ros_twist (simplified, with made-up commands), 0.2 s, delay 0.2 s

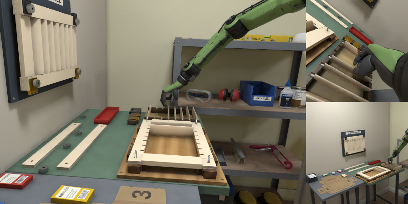R 110 -735 63, 1 -1 -100, 57 -82 1, 8, tips 15 36 124, 24 58 125, 6 58 125, -10 40 66. Base. Camera 1094 -77 364, -77 -60 -23, -62 78 4

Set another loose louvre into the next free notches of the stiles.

twist: {linear: {x: 0.003, y: 0.004, z: -0.020}, angular: {x: -0.02, y: -0.01, z: 0.00}}
gripper: {position: 0.008}
thumb: {thumb_x: 0.000, thumb_y: 0.000, thumb_z: 0.000}
index: {index_x: 0.000, index_y: 0.000, index_z: 0.000}
middle: {middle_x: 0.000, middle_y: 0.000, middle_z: 0.000}
ring: {ring_x: 0.000, ring_y: 0.000, ring_z: 0.000}
cmd_vel: {linear: {x: 0.000, y: 0.000}, angular: {z: 0.00}}
